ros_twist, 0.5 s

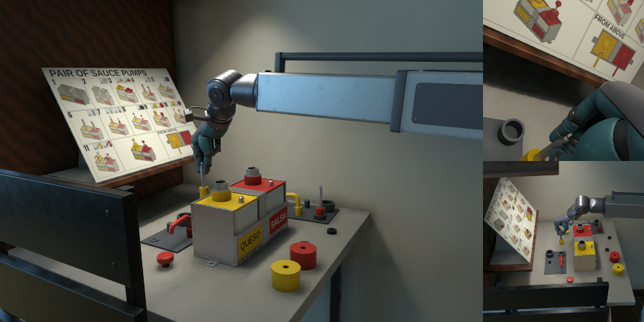R 851 -194 167, 1 -1 -100, 79 -61 1, 0, tips 15 43 121, 24 61 123, 7 51 121, -8 28 69, -17 30 59. Base. Camera 385 603 388, 40 -89 -22, -91 -41 -3

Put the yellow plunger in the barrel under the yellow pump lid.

twist: {linear: {x: -0.135, y: 0.119, z: 0.161}, angular: {x: 0.00, y: 0.00, z: 0.00}}
gripper: {position: 0.000}
thumb: {thumb_x: 0.000, thumb_y: 0.000, thumb_z: 0.000}
index: {index_x: 0.000, index_y: 0.000, index_z: 0.000}
middle: {middle_x: 0.000, middle_y: 0.000, middle_z: 0.000}
ring: {ring_x: 0.000, ring_y: 0.001, ring_z: -0.005}
little: {little_x: 0.001, little_y: 0.002, little_z: -0.004}
cmd_vel: {linear: {x: 0.000, y: 0.000}, angular: {z: 0.000}}
